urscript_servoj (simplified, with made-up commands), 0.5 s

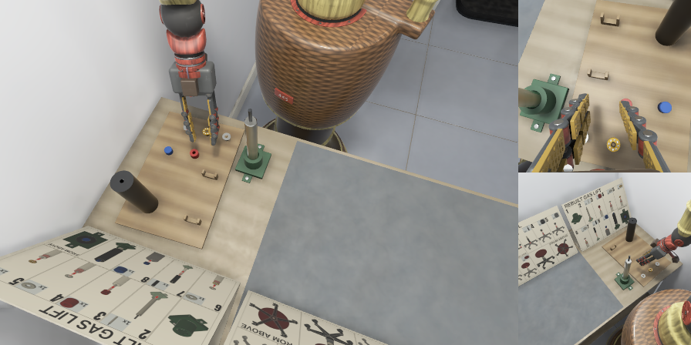R joints 29 24 31 125 -66 -25 3, 425 -98 103, 34 25 -91, 56 -83 -2, 42. Torso joints 290. Camera 653 258 752, -32 -25 -92, -59 81 -1
servoj([0.5091, 0.4222, 0.5377, 2.1781, -1.1510, -0.4329, 0.0559])
rq_move(173)
set_torso([0.290])

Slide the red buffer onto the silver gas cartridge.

servoj([0.4159, 0.5278, 0.4837, 2.0713, -1.0907, -0.2329, 0.1796])
